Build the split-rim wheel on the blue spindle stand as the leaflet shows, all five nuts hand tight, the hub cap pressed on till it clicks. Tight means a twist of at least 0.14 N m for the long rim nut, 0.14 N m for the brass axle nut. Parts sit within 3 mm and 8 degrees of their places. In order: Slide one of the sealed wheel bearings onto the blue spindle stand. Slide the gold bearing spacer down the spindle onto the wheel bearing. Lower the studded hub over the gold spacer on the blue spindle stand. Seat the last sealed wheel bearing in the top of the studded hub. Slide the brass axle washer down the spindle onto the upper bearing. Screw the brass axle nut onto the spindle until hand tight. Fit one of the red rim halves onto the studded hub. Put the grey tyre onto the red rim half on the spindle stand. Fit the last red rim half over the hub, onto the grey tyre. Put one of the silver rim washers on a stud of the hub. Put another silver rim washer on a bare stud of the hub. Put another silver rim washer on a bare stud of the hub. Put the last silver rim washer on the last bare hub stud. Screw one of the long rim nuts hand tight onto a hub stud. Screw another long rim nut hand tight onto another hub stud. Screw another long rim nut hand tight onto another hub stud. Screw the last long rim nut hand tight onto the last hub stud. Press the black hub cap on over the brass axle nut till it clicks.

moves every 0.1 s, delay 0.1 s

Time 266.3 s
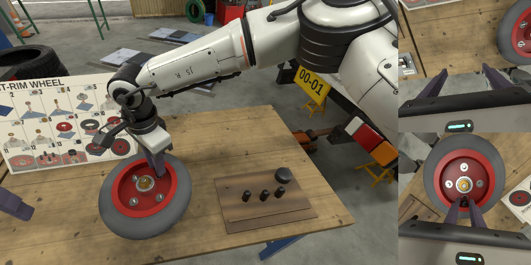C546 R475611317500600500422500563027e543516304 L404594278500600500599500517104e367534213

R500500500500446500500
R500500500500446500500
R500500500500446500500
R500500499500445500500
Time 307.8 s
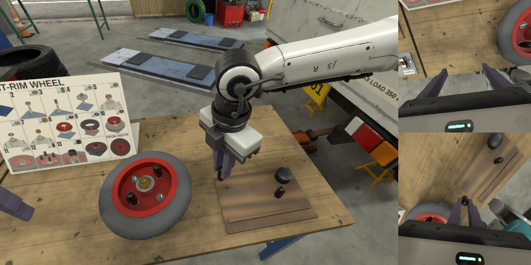C546 R516601309501600499565499424018e591518303 L404594278500600500599500517104e367534213

R461490503500460500500
R461490504500460500500
R461492503500460501500
R461494503500460501500
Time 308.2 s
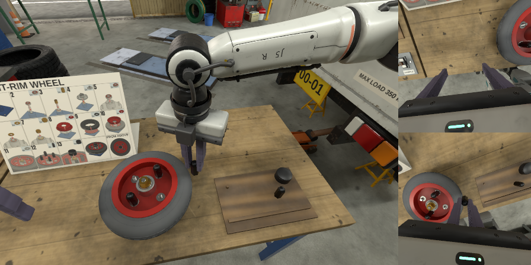C546 R499596310501600500597499475018e575518307 L404594278500600500599500517104e367534213

R460496504500460501500e462502501
R460498504501460500500
R460499504501460501500
R460499503500460501500
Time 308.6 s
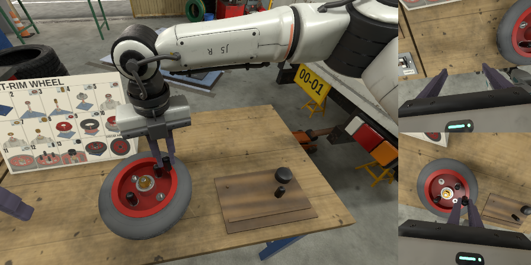C546 R481595312501600500593499536018e558520308 L404594278500600500599500517104e367534213

R460499503500460500500
R460499503501461501500
R464499503501464501500
R470499503501470501500
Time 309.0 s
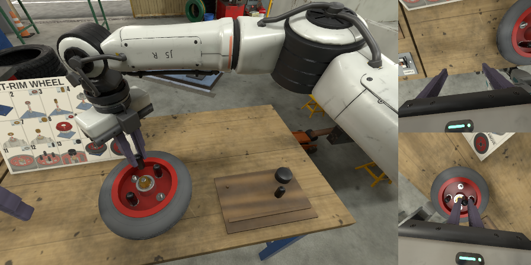C546 R464594313501600499557500582018e540524305 L404594278500600500599500517104e367534213

R483499502501482501500
R495500501
hold
hold
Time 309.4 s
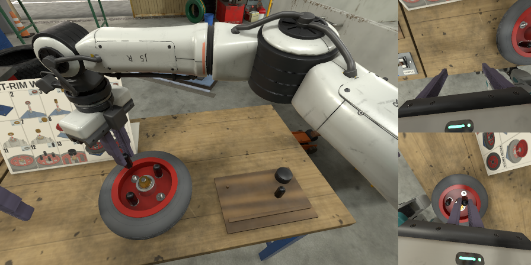C546 R458594314500600500537500593018e532525302 L404594278500600500599500517104e367534213

R500510499
R500519497
R500522498
R500520500
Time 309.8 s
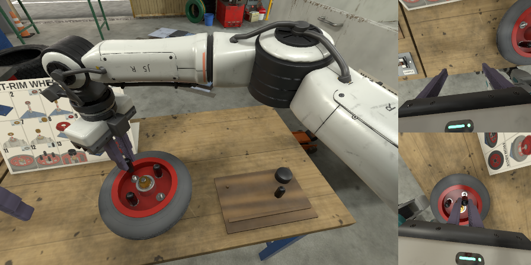C546 R458599313500600500537500593018e532528303 L404594278500600500599500517104e367534213

R500515500
R500510500
R500507500
R500506500
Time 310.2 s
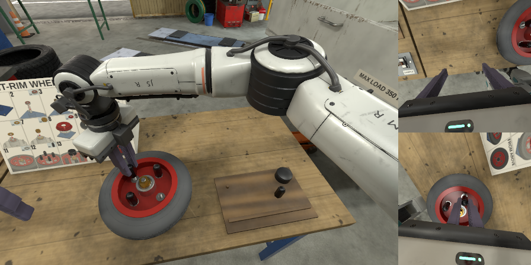C546 R458606313500600500537500593018e532531303 L404594278500600500599500517104e367534213

R500505500
R500505500
R500506500
R500506500500504500500
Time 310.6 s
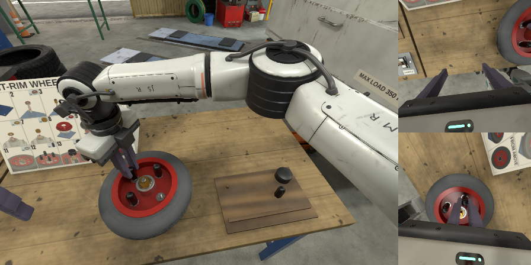C546 R458608313500600500537500593018e531533303 L404594278500600500599500517104e367534213

R500503500500523500500
R500501501500544499500
R500501501501553499500
R500501501501554500500
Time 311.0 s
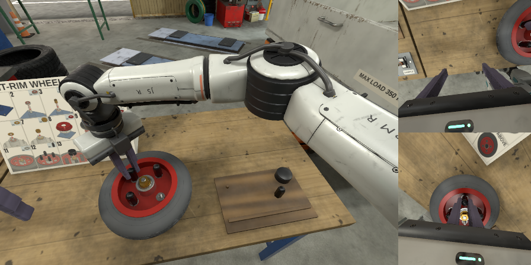C546 R457609313500600499574500567018e531533303 L404594278500600500599500517104e367534213

R501501501501554500500e500495500
R500501501501554500500
R500501501501554500500
R500501501500554500500
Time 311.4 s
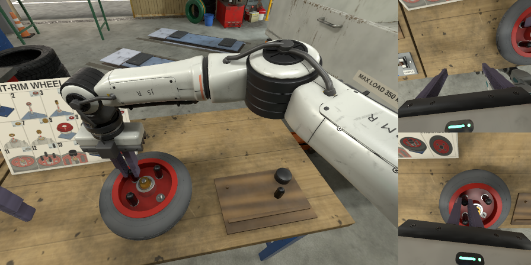C546 R457611313500600500600500491018e531532303 L404595278500600500599500517104e367534213

R500501501500554500500
R500501501501555500500e498492498
R501501501501555500500
R501501501500554500500
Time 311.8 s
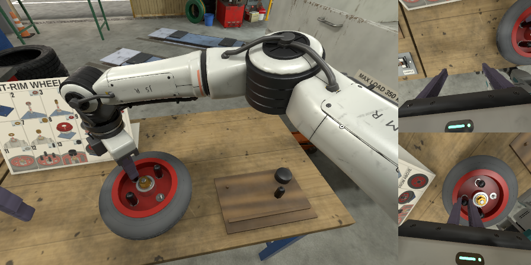C546 R457610314500600500560500420018e530530303 L404594278500600500599500517104e367534213

R501501501500554500500
R501501501500554499500
R501501500500554500500
R501501500501555500500
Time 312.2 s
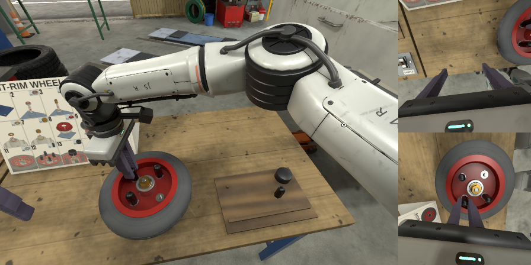C546 R457610314500600500481500402018e530528302 L404594278500600500599500517104e367534213

R501501500500555500500
R501501500500554500500
R501501500500554500500
R501501500500554500500e497491497
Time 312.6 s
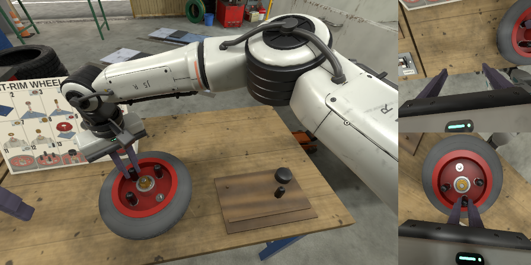C546 R458610314500600500415500448018e530526302 L404594278500600500599500517104e367534213

R501501500500554500500
R500501499501555499500
R500501499501555499500
R500501500500554500500
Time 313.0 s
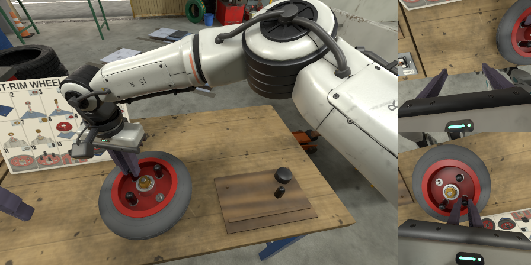C546 R458610314501600500404501529018e528522300 L404594278500600500599500517104e367534213

R500501500500554500500
R500501499501553500500
R500501500501547500500
R500501500500538500500
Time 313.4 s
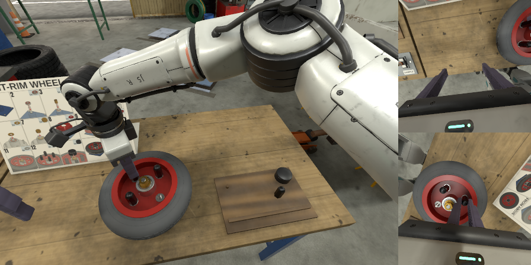C546 R458610314500600500455500589018e527519299 L404594278500600500599500517104e367534213

R500501500500522500500
R500501500501507500500
hold
R500501500500500500500
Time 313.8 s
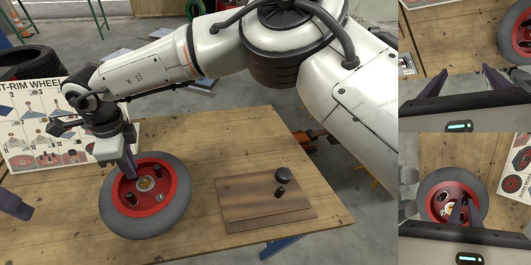C546 R458610314500600500481500598018e527517298 L404594278500600500599500517104e367534213

R500501500500500500510
R500501500500500500509
hold
hold
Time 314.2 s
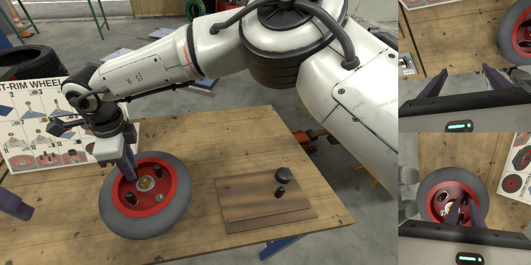C546 R458610314500600500482500598028e527517298 L404594278500600500599500517104e367534213

R499500500500495500500
R499500500500476500500
R500500500500456500500
R500499501500448500500
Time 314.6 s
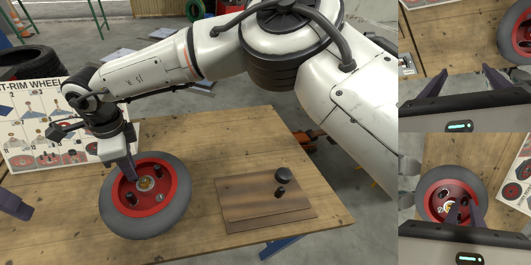C546 R458610314500600500458500591027e527518298 L404594278500600500599500517104e367534213

R500500500500446500500
R500500500500446500500
R500500500500446500500
R500500501500445500500
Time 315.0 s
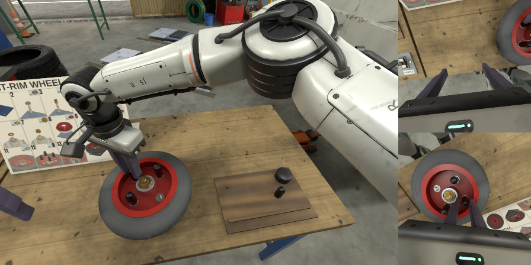C546 R458610314501600500405501530027e528522300 L404594278500600500599500517104e367534213

R500500500500445500500
R499500500500446500500
R500500500500446500500
R500501500499446500500
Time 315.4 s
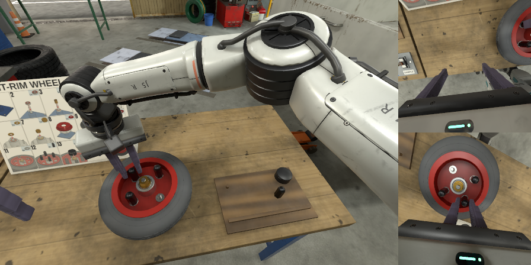C546 R458610314501600500414501449027e529525301 L404594278500600500599500517104e367534213

R500501500499446500500
R500500500500446500500
R500500500500446500500
R500500500500445500500
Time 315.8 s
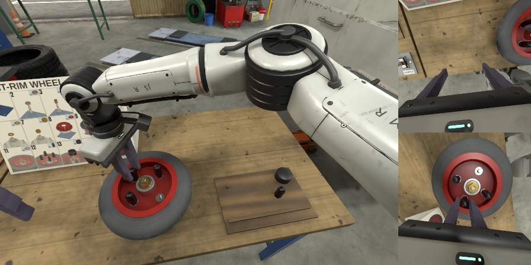C546 R458610314501600500479500402027e530528302 L404594278500600500599500517104e367534213

R500500500499445500500e501500500
R500500500499446500500
R500500500500446500500
R500500500500446500500
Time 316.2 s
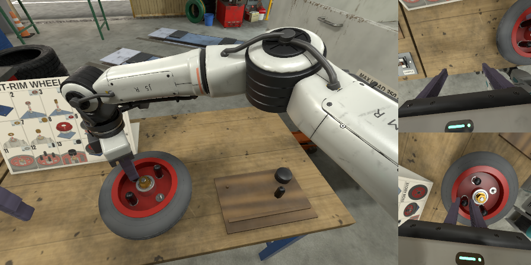C546 R458610314500600500559500419027e530529302 L404594278500600500599500517104e367534213

R500500500500446500500
R500500500500446500500
R500500499500445500500
R500500499499445500500
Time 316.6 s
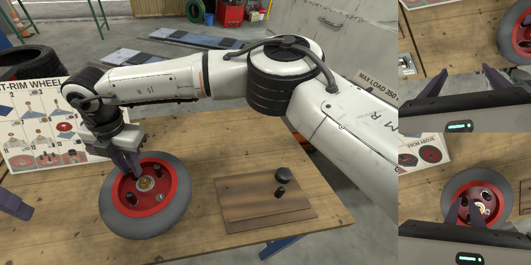C546 R458610314500600500599500489027e531531303 L404594278500600500599500517104e367534213

R500500500500448499500
R500500501500457500500
R500500500500467500500
R500500500500482500500
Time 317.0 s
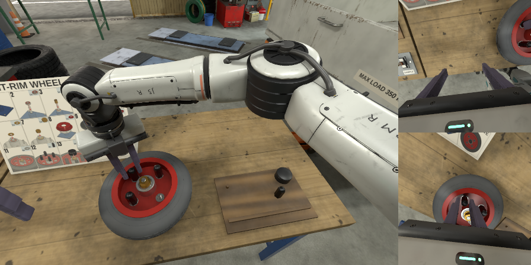C546 R458610314500600500582500557027e531533303 L404594278500600500599500517104e367534213

R500500500500494500500
hold
R500500500500501500481
hold
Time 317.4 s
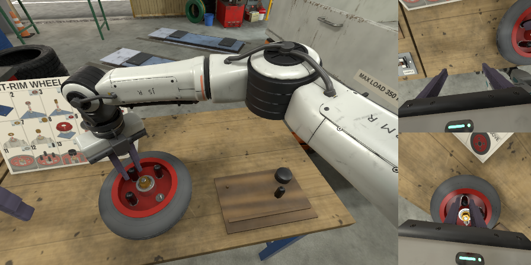C546 R458610314500600500575500566027e531533303 L404594278500600500599500517104e367534213

hold
hold
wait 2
R500501500500503500500
R500501500500523500500
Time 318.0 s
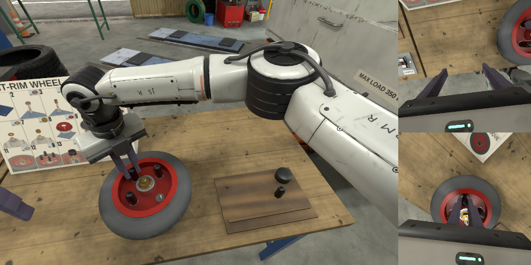C546 R458610314500600500576500565018e531533303 L404594278500600500599500517104e367534213

R500501500500544500500
R500501500500552500500
R500501500500554500500
R500501500500555500500
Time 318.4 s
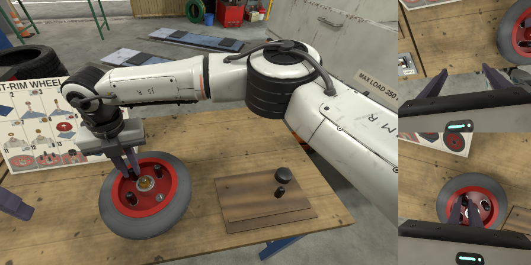C546 R458610314500600500599500516018e531533303 L404594278500600500599500517104e367534213

R500501500500554500500
R501501500500554500500e498492499
R501501500500555500500
R500501500501554500500
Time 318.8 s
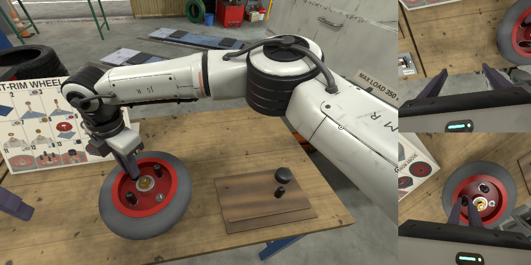C546 R458610314500600500578500438018e531530303 L404594278500600500599500517104e367534213

R500501500500554499500
R500501501500555500500
R501500500501555500500
R501500500501554500500
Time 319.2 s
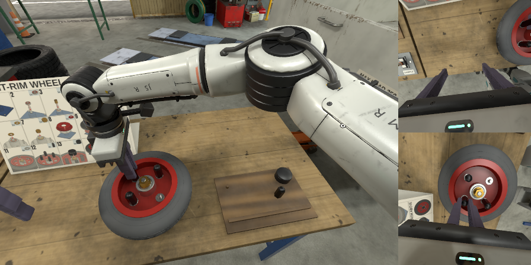C546 R458610314500600500506500400018e530528302 L404594278500600500599500517104e367534213

R501501501500554500500
R501501501500554500500
R500501500500554499500
R500501500500555499500
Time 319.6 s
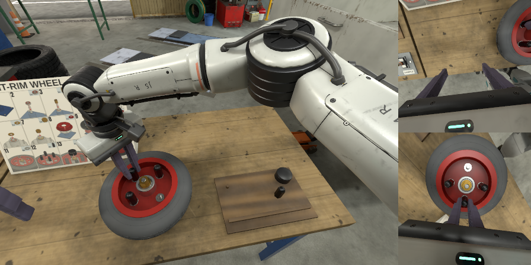C546 R458610314500600500430500428018e530526302 L404594278500600500599500517104e367534213

R501500500501555500500
R501500500501554500500
R500501501500554499500
R500501501500554499500
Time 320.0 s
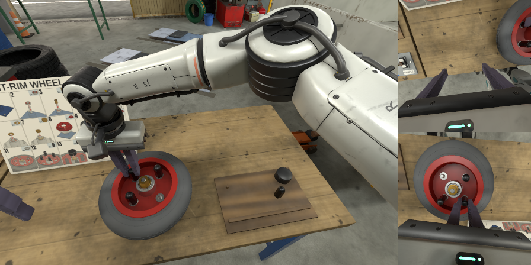C546 R458610314500600500400500504018e529524301 L404594278500600500599500517104e367534213

R501500500501554500500
R501500500501555500500e496488495
R500501501500553500500
R500501501500543499500
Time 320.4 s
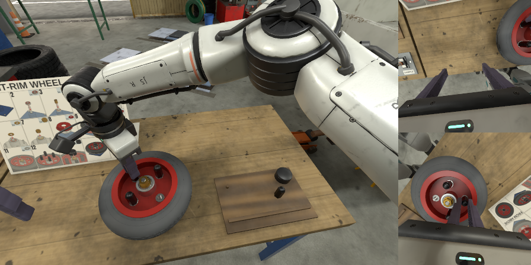C546 R458610314500600500436500577018e528520299 L404594278500600500599500517104e367534213

R500500501500531500510
R501500501500518500509
hold
R500500500500501500500
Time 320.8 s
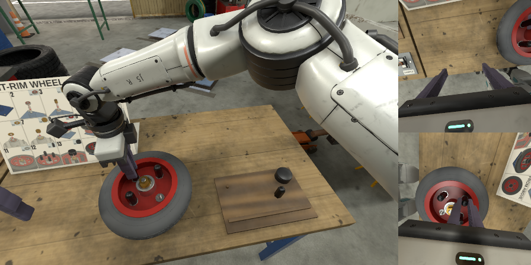C546 R458610314500600500480500598018e527518298 L404594278500600500599500517104e367534213

hold
R500500500500500500500
R500500500
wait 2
R500500500500477500500
R500500500500454500500
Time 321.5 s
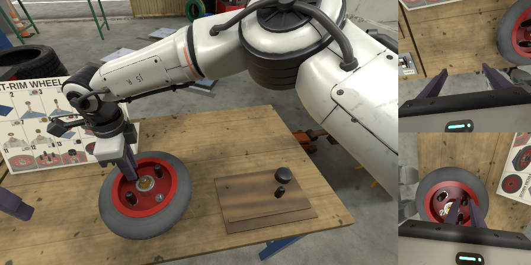C546 R458610314500600500481500598027e527518298 L404594278500600500599500517104e367534213

R500500500500446500500
R500501499500446500500
R500500500500446500500
R500500500500446500500
